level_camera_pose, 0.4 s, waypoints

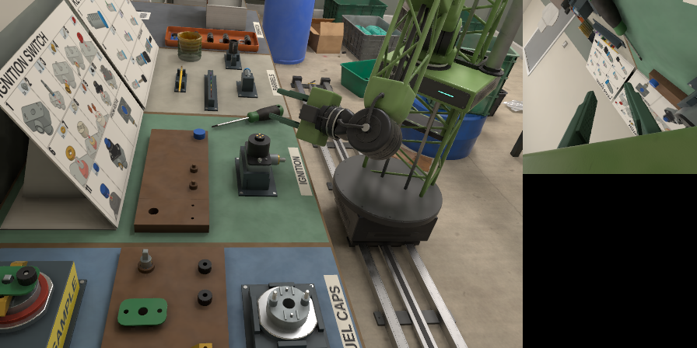R 81 444 869, -75 14 64, -22 87 -45, 46. Base. Camera 559, 6 59 80, 99 -11 0
R520611467425514564478587455046 B500500500

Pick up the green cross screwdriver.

R521613480405489530498596528046
